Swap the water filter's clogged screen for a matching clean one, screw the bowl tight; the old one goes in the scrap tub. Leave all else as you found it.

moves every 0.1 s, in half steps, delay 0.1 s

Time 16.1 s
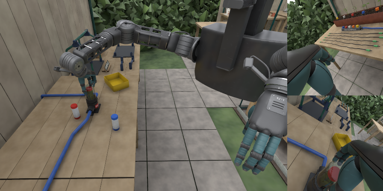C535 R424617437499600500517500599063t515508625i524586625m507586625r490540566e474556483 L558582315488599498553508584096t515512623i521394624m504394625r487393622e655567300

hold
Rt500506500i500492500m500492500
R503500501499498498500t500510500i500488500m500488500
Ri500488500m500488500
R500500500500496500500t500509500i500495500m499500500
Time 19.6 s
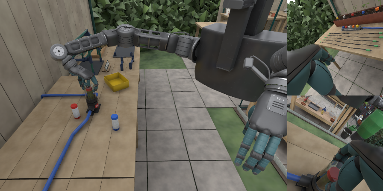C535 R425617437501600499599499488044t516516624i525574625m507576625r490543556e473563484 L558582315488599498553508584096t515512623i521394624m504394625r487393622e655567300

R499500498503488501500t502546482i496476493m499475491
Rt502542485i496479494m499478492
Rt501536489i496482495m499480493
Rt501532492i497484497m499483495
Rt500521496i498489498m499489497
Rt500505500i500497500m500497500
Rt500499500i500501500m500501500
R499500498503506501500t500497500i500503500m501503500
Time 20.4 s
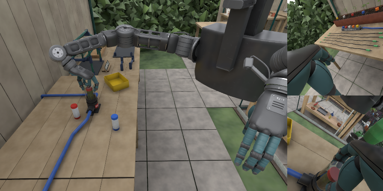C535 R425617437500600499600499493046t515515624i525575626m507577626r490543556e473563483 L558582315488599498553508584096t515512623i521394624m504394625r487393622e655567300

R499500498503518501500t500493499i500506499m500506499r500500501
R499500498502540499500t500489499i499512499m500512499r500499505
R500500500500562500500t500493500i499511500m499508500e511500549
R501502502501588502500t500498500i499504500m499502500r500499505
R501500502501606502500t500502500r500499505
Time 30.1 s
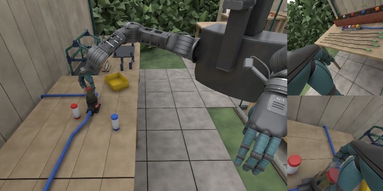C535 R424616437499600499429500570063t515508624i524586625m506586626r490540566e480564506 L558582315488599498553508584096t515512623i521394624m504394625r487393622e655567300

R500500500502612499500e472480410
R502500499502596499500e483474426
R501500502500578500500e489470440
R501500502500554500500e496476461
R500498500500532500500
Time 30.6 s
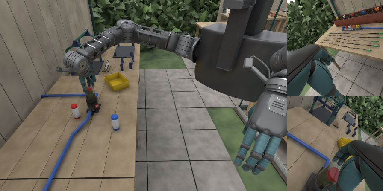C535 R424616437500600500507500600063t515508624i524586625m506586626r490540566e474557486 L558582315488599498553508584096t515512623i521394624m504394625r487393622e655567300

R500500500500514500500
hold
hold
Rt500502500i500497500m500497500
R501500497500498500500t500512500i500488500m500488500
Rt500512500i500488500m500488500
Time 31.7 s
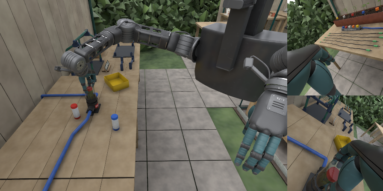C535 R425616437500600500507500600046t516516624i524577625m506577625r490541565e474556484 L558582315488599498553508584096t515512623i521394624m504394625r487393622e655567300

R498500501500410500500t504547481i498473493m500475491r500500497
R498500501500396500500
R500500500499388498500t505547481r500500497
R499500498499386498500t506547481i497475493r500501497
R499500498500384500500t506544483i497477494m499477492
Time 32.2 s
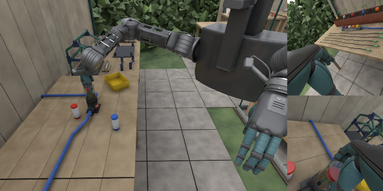C535 R425616437500600500433500574044t514517624i525576625m506577625r490541560e479558501 L558582315488599498553508584096t515512623i521394624m504394625r487393622e655567300

R499500498498386501500t505541486i497479495m499479493r500501497
R499500498498388501500t505538488i497480496m500481494r500501498
R499500498500390500500t505536489i498482496m500482495
R499500498500394500500t505535490r500501499
R499502498499400498500
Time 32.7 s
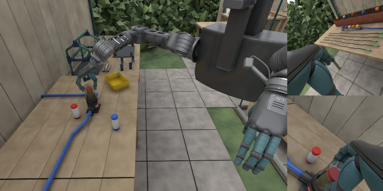C535 R425616437500600500402500482045t514517624i524576625m506577625r490542556e491573523 L558582315488599498553508584096t515512623i521394624m504394625r487393622e655567300

R499502498499404498500t504534490m500483495
R499502498500406500500
R499502498500408500500t503537489m500483495
R501502497500408500500t503541486i498480495m500481494
R501502497500408500500t503543485i498479495m500480493
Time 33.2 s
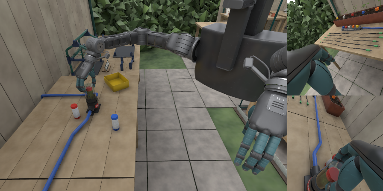C535 R424615437500600500449500414045t516516624i524576625m506576625r490543556e494575526 L558582315488599498553508584096t515512623i521394624m504394625r487393622e655567300

R499502498499404498500
R500502500501396497500
R500502500502390499500
R500502500502386499500t503541486m500481494
R500500500502384499500e449470390
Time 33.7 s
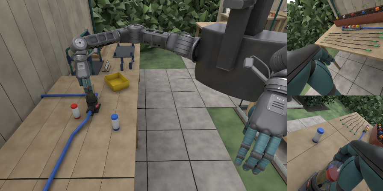C535 R424615437500600500534500406044t516516624i525576625m506576625r490543556e484567513 L558582315488599498553509584096t515512623i521394624m504394625r487393622e655567300

R500500500502384499500
R500500500502392499500
R500500500503410497500t502540487i497480496e479490412
R500498500504432499500
R500496500504456499500
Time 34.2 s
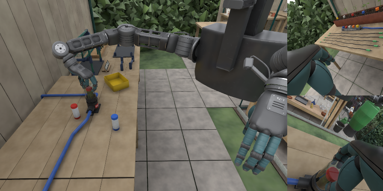C535 R425615437500600498596500473045t516516624i525576625m507576625r490543556e474563488 L558582315488599498553508584096t515512623i521394624m504394625r487393622e655567300

R501494502504476499500t502538488m499481494
R501490502
R501488502t503537489i497481496m499482495
R500494500501500502500t503536489m500482494
R500498500i498482496
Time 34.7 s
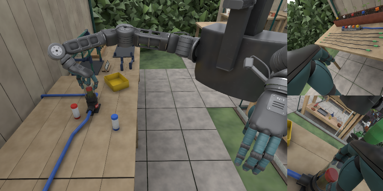C535 R425614437500600500600500494045t514516624i524576625m506576626r490543556e473562482 L558582315488599498553509584096t515512623i521394624m504394625r487393622e655567300

hold
Ri498481496
R500494500
R500484500
R500466500500504500500
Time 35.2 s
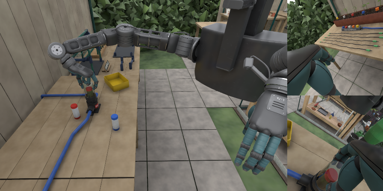C535 R425613437500600500600500494045t514516624i524576626m506576626r490543556e473561483 L558582315488599498553508584096t515512623i521394624m504394625r487393622e655567300

R500448500500512500500e504470501
R500430500500520500500e507458502
R501416497500528500500e510454505
R513422489500532500500e512462519
R538444475500532500500e513482542
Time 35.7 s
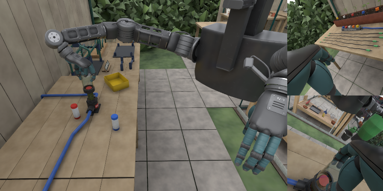C535 R425598437500600500598500481045t514516624i524576626m506576626r490543556e474554484 L558582315488599498553508584096t515512623i521394624m504394625r487393622e655567300

R565472460500532500500e516502562
R582496449500536500500t504536490i498482496
R586522448499538498500
R575550453499538498500
R554576466498538501500
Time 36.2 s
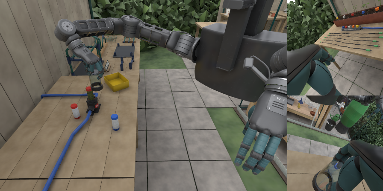C535 R443594426500600501586500449045t514516624i524576625m506576626r490543556e479556501 L558582315488599498553508584096t515512623i521394624m504394625r487393622e655567300

R530598482498540501500
R511610494497540499500
R502612499499540498500
R500602500500534500500t504537489i498481496
R501584502499522503500
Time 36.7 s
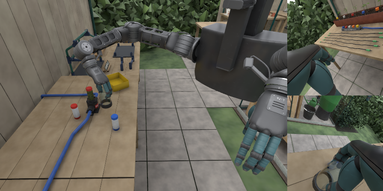C535 R448619422501600501563500422045t514516624i524576625m506576626r490543556e482566511 L558582315488599498553508584096t515512623i521394624m504394625r487393622e655567300

R501562502498510501500
R498540501500504500500
R500524500
R500516500
R500512500
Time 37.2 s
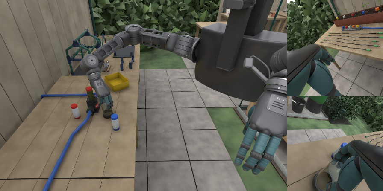C535 R448632422500600500556500417045t514516624i525576625m506576626r490543556e483568511 L558582315488599498553509584096t515512623i521394624m504394625r487393622e655567300

hold
Rt505538489
hold
hold
Rt502522496i498489498m500490498
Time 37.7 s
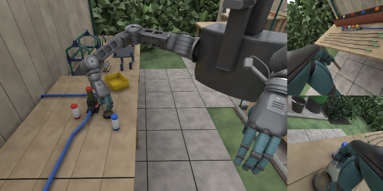C535 R448632422500600500557500418045t515516625i525576625m507576625r490543556e483568511 L558582315488599498553508584096t515512623i521394624m504394625r487393622e655567300

Rt500502500i500499500m500499500
Rt500498500i500502500m500502500
Rt500497500i500504500m500504500
R501506502t500492499i500509500m500509500r500499502
Rt500480499i499520500m500521500r500499505
Rt500476499i499522500m500525500r500497506
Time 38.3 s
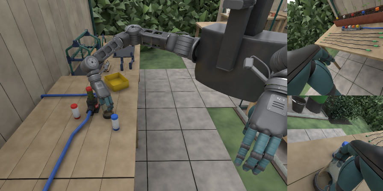C535 R448633422500600500557500418059t515509624i525583626m507583626r490542557e483569511 L558582315488599498553508584096t515512623i521394624m504394625r487393622e655567300

Rt500483499i499515500m500518500r500498506
Rt500493499i500508499r500499505
Rr500500504
Rt500501500
hold
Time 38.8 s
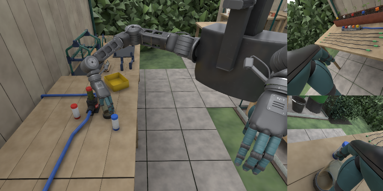C535 R448633422500600500557500418096t516489623i524603625m507605626r490540566e483569511 L558582315488599498553508584096t515512623i521394624m504394625r487393622e655567300

R500494500
R500486500
R500474500
R500458500
R500440500497504505500
R502420499492514513500
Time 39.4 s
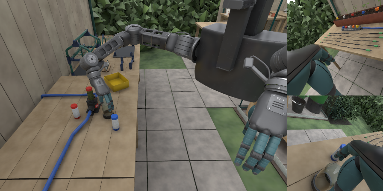C535 R448626422500600500556500417096t515490623i524603625m507605626r490540566e484568513 L558582315488599498553508584096t515512623i521394624m504394625r487393622e655567300

R501412504488520521500
R497418509488520521500
R481436521490520520500
R458458539490522522500
R444480554489522525500
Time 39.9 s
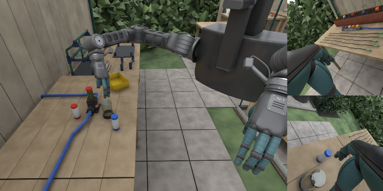C535 R446608424484598492543500410096t515490623i524603625m507605626r490540566e490571522 L558582315488599498553508584096t515512623i521394624m504394625r487393622e655567300

R438496562489522526500
R446506555493520523500
R460508538495514516500
R475506521497508509500
R488502510499504504500
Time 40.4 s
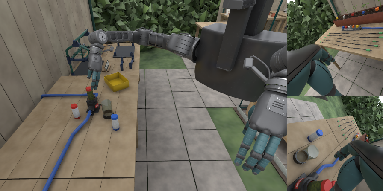C535 R432606437463592490526500404096t515490623i524603625m507605626r490540566e498578530 L558582315488599498553508584096t515512623i521394624m504394625r487393622e655567300

hold
hold
hold
R496512499t500515501i500491500m500491499
R491522499t500516501i500489500m500489499
R487532498t499514501i500490500m500489500
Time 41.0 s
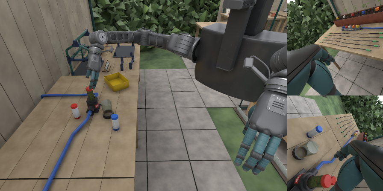C535 R430607438461592490525500403094t516493624i524601626m507603626r490540566e499578531 L558582315488599498553508584096t515512623i521394624m504394625r487393622e655567300

R484536497t499512500i500491499m500488500
R485538499t500513500i500489500m500488500
R487534498t500513500i500489500m500488500
R489526497t500511500i500488500m500488500
R491518499t500509500i500488500m500488500
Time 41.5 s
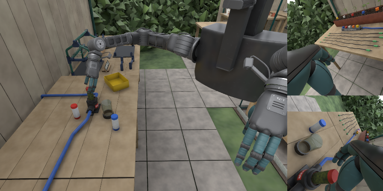C535 R427616438461592490525500403052t515516625i524582626m507583625r490540566e498577530 L558582315488599498553508584096t515512623i521394624m504394625r487393622e655567300

R496510499t500509500i500488500m500488500
R497506499t500509500i500488500m500488500
Rt500502499i499499499m500499499
Rt502517494i499495498m499495497r500500498
Rt504535485i498487495m499488493r500500497
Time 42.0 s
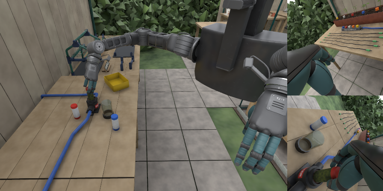C535 R425618437461592490525500403029t515524625i524568625m507569625r490540566e497577529 L558582315488599498553508584096t515512623i521394624m504394625r487393622e655567300

R500498500t505542479i498480493m499481491
R500492500t505539481i497479493r500500497
R500482500t505541479i496476491m499477490r500500497
R500466500501500502500
R502456506501502502500i497475491r500500497
